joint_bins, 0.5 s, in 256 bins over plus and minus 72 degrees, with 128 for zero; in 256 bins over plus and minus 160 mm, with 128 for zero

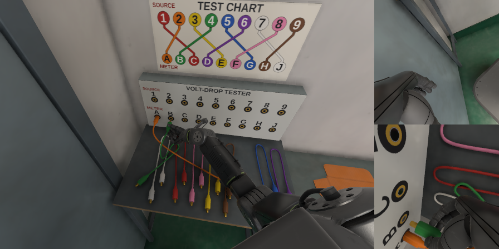R joints 16 13 -6 75 49 -40 138, 641 -197 975, 88 46 9, 8 5 -100, 14, tips 13 25 104, 20 52 105, 6 53 105, -8 36 47, -18 36 43. L joints -52 5 0 115 0 -46 0, 124 222 792, -34 6 -94, -94 4 34, 81, tips 13 10 103, 18 -89 104, 3 -90 105, -11 -90 102, -24 -88 86. Torso joints 903. Base. Head -26 47. Camera 123 -35 1573, 61 -30 -73, -43 -90 0

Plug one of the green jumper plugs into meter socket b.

132 129 128 123 133 126 124 0 128 128 128 128 128 128 128 128 128 128 128 128 128 128 128 128 128 128 128 128 128 128 255 128 128 128 128 128 128 128 128 128 128 128 128 128 128 128 128 128 128 128 128 128
